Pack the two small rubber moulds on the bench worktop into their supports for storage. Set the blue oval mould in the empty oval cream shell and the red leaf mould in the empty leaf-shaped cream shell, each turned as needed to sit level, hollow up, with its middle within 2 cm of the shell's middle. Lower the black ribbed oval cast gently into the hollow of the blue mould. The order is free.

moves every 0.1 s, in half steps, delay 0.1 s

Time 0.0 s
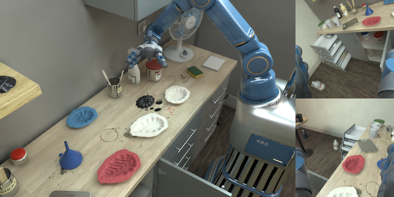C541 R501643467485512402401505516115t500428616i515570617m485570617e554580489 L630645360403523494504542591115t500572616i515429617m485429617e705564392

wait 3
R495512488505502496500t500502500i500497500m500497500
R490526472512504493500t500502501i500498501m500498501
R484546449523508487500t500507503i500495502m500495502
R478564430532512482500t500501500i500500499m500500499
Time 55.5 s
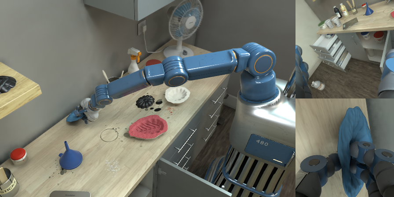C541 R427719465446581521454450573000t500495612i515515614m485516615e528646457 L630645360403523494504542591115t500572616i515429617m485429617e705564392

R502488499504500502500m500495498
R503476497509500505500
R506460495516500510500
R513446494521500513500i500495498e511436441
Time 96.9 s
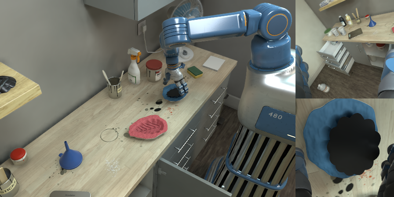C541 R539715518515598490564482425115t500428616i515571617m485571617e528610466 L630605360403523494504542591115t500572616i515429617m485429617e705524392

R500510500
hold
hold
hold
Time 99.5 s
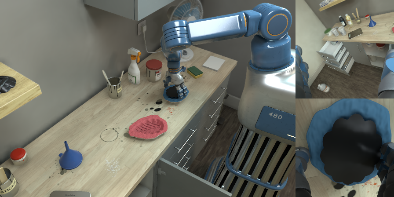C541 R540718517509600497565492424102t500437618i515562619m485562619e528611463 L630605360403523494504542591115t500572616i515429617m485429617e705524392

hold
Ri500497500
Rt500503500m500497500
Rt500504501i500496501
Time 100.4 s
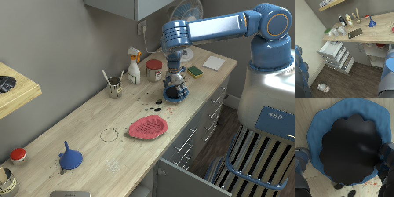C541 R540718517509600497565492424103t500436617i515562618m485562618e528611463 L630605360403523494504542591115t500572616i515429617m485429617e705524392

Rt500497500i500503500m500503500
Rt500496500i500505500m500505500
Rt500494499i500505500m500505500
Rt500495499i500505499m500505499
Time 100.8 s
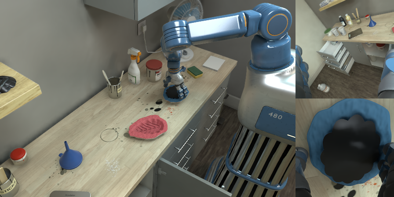C541 R540718517509600497565492424112t500432617i515566618m485567618e528611463 L630605360403523494504542591115t500572616i515429617m485429617e705524392

Ri500504499
Rt500498499
R501498502
R501494502t500499500m500501500
R500488500
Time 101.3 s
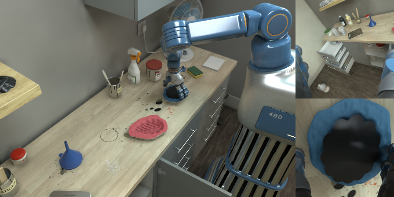C541 R540717518509600497565492424115t500429616i515570617m485570617e528610463 L630605360403523494504542591115t500572616i515429617m485429617e705524392

R500482500
R500470497503500500500
R499458493506500501500
R499452477515500503500
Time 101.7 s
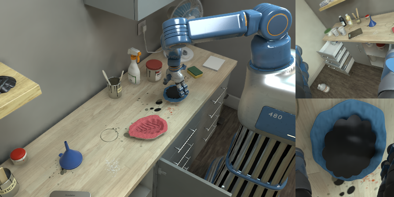C541 R540711517509600499565494424115t500428616i515570617m485571617e528605460 L630605360403523494504542591115t500572616i515429617m485429617e705524392

R498450457529500504500
R500450440539502507500
R504454432546502509500e553466350
R503460443542500507500e561482364
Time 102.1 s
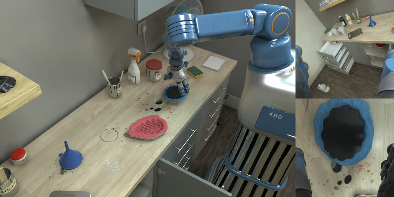C541 R540701507505598521564513424115t500428616i515570617m485571617e534595435 L630605360403523494504542591115t500572616i515429617m485429617e705524392

R501472460531500506500e550486410
R499486477517500504500e530490452
R501496492e512496483
Re502498496
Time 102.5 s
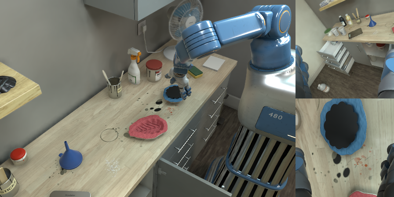C541 R540696499501592540563531429115t500428616i515570617m485571617e542593421 L630605360403523494504542591115t500572616i515429617m485429617e705524392

hold
hold
hold
hold
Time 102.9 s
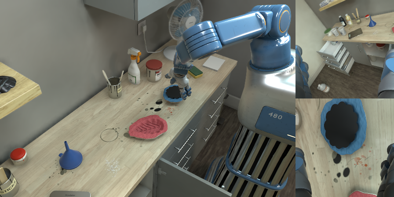C541 R540696499501592540563530429115t500428616i515570617m485571617e542593421 L630605360403523494504542591115t500572616i515429617m485429617e705524392

hold
hold
hold
hold
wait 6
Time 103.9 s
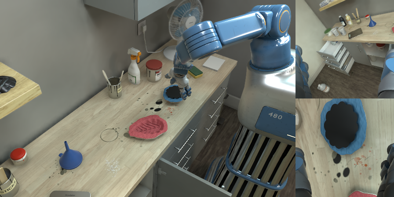C541 R540696499501592540563530429115t500428616i515570617m485571617e542593422 L630605360403523494504542591115t500572616i515429617m485429617e705524392

done
